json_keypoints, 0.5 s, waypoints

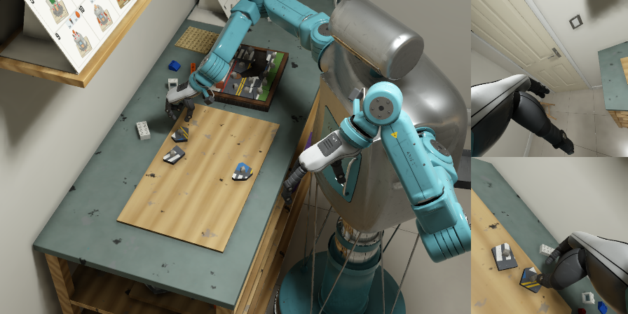R 439 -415 105, -1 0 -100, 87 -50 -1, 13, tips 15 27 125, 15 66 125, 7 44 74. L 387 310 533, 0 0 -100, -100 0 0, 96, tips 15 12 123, 21 -106 124, 4 -106 125. Base. Camera 865 1055 1509, -27 -64 -72, -93 37 2
{"right": {"points": [440.0, -414.5, 225.5, 424.5, -406.7, 105.6, 453.5, -423.3, 105.4], "thumb": [15.4, 26.5, 124.7], "index": [15.0, 66.2, 125.0], "middle": [6.6, 43.6, 74.1]}, "left": {"points": [387.8, 310.3, 652.5, 329.4, 310.4, 532.7, 445.4, 310.3, 532.3], "thumb": [15.2, 12.0, 123.1], "index": [21.2, -105.7, 124.2], "middle": [4.1, -106.2, 125.3]}, "base": [0.0, 0.0, 0.000]}

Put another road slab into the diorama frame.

{"right": {"points": [486.9, -352.1, 193.1, 470.6, -350.2, 73.1, 503.8, -354.1, 73.1], "thumb": [15.5, 26.6, 124.7], "index": [14.8, 66.3, 125.0], "middle": [6.5, 43.6, 74.2]}, "left": {"points": [387.9, 310.4, 652.4, 329.5, 310.5, 532.7, 445.5, 310.3, 532.2]}}
